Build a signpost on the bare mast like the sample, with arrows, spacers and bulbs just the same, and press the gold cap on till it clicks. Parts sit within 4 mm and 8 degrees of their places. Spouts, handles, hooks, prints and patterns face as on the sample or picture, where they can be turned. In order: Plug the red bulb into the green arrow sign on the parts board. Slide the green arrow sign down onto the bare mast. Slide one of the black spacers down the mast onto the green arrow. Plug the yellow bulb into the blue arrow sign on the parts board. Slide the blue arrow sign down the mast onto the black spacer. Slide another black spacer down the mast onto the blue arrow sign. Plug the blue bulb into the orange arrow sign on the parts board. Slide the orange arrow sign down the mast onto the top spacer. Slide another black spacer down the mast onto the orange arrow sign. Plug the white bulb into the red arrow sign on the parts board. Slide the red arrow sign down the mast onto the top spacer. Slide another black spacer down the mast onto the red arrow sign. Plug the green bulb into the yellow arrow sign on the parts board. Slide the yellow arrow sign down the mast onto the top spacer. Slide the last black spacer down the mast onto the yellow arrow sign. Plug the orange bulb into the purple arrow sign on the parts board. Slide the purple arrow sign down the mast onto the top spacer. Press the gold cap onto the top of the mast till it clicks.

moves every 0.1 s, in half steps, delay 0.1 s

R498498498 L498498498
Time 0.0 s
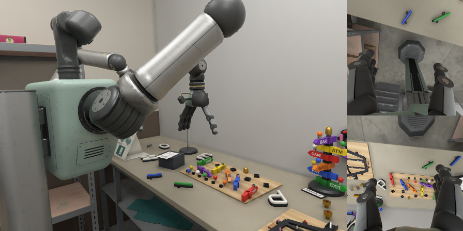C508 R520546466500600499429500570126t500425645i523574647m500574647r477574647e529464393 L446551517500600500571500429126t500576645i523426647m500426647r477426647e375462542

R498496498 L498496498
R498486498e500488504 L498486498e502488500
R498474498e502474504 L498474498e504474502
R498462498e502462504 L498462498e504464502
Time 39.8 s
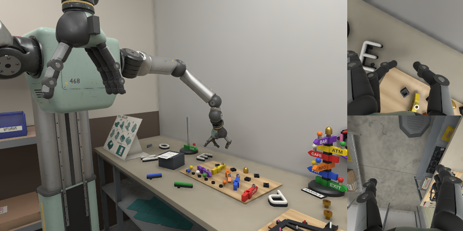C508 R452504369499600500563501577126t500425645i523574647m500574647r477574647e379422353 L570600587526589538582501443035t500527645i523399631m500474646r477398629e504480578

L555508394492564508500
L555512390492564508500
L551514391494564508500
L547516389496564510500e541528453
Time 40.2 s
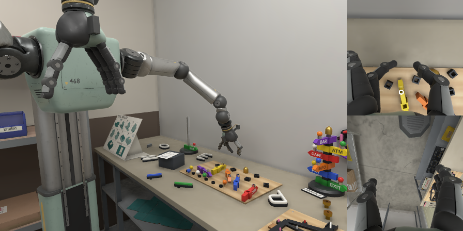C508 R452504369499600500563501577126t500425645i523574647m500574647r477574647e379422353 L584603563534592518547500412035t500527645i523399631m500474646r477398629e508484574

L541520391498564510500e544528443
L537520393498562508500e542528439
L523524409500552508500e538528439
L518520425500542506500e534522441
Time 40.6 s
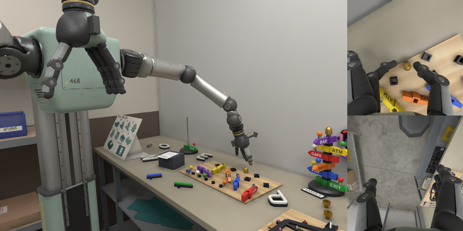C508 R452504369499600500563501577126t500425645i523574647m500574647r477574647e379422353 L593608539531595500500500400035t500527645i523399631m500474646r477398629e517491562

L511514450500530504500e523518455
L503506472500518502500
L500502486500508502500
L498500492500504500500
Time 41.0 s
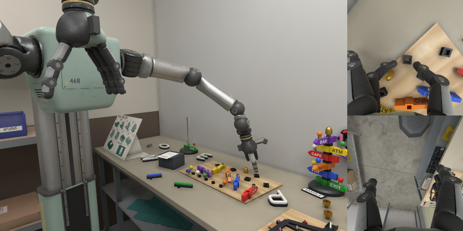C508 R452504369499600500563500577126t500425645i523574647m500574647r477574647e379422353 L597612526527596493476500403035t500527645i523399631m500474646r477398629e522494554

L498500494500502500500
hold
hold
hold
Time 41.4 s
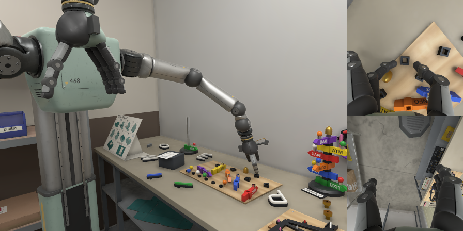C508 R452504369499600500563500577126t500425645i523574647m500574647r477574647e379422353 L597612525526596493474500404035t500527645i523399631m500474646r477398629e523495552

hold
L498506500
L500516500500500498500
L500522500
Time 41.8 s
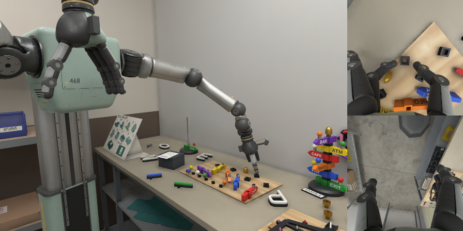C508 R452504369499600500563501577126t500425645i523574647m500574647r477574647e379422353 L597613525526596493474500403035t500527645i523399631m500474646r477398629e523495552

L498522498
L498520498
L498514498
hold
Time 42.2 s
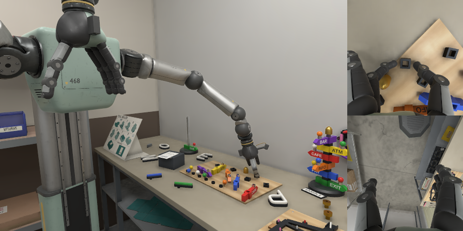C508 R452504369499600500563501577126t500425645i523574647m500574647r477574647e379422353 L597618525526596493474500404035t500527645i523399631m500474646r477398629e523499549

L496500502
hold
hold
Lt500499500i500498498m500501500
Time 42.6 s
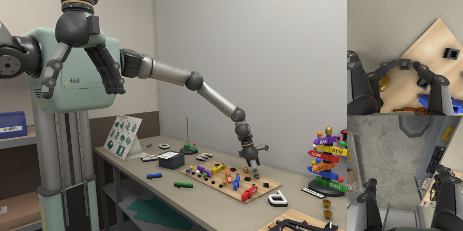C508 R452504369499600500563500577126t500425645i523574647m500574647r477574647e379422353 L597619525527596492474499404035t500527645i523400631m500474646r477398629e523499548

Lt500496500m500504500
hold
Lt500496500m500504500
Lt500496500m500504500
Lt500496500m500504500
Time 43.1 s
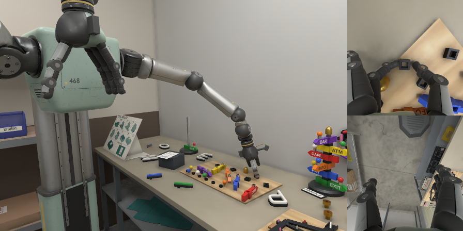C508 R452504369499600500563500577126t500425645i523574647m500574647r477574647e379422353 L597619525527596492474499404030t500526645i523400632m500478646r477398629e523499548

Lt500495500m500504500
Lm500504500
Lt500495500m500504500
Lt500495500m500504500
Lt500497499m500504499r500501501
Lt500492497i500500499m500511495r500504503
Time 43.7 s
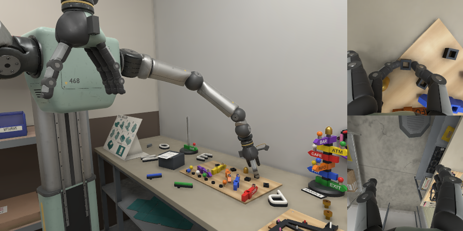C508 R451504369499600500563500577126t500425645i523574647m500574647r477574647e379422353 L597619524527596492474499404021t500522645i523400632m500483647r477398629e523499548

Lt500488495i500503503m500518492r500506505
Lt500487495i500506505m500518492r500506505
L496498502i500506504r500506505
L496484502i500506504r500506505
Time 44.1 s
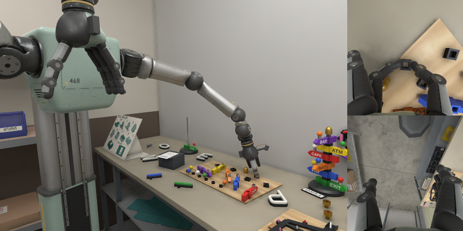C508 R452504369499600500563500577126t500425645i523574647m500574647r477574647e379422353 L597619525527596492474499404019t500521644i523405636m500485646r477403634e523499548

L496468502t500490497i500505503m500515494r500507504
L494452502t500494498i500507504m500509497r500507504
L486446506500498500500t500495499i500507504m500507498r500507504
L472456517500494500500i500506503r500506504
